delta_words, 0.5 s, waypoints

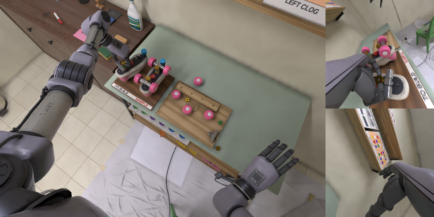R 368 570 44, 82 44 37, 18 -80 57, 96, tips 15 -12 123, 26 105 124, 5 106 125, -16 106 122, -40 102 103. L -207 713 530, 0 100 0, -96 0 29, 10, tips 15 -28 108, 22 -62 110, 5 -45 62, -12 -43 55, -28 -40 51. Base. Head 33 69. Camera 869, 0 93 36, 100 0 0

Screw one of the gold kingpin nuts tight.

R right 0t500500500i500500500m500500500r500500500 L right 2 away 3 ccw 6 open 1t500501500i500499500m500500500r500500500l500500500 B500500500 E499500
